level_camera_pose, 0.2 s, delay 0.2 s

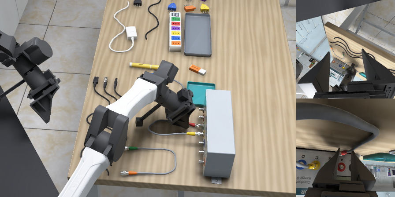R 150 1197 1071, 74 68 4, -6 0 100, 27. L -284 1114 1016, 57 73 -37, -13 53 84, 75. Camera 1210, 2 71 70, 100 -2 0
R538799518574568504494500600027 L429778504557573463487553584075

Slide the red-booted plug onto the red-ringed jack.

R538799518574567505494499600027
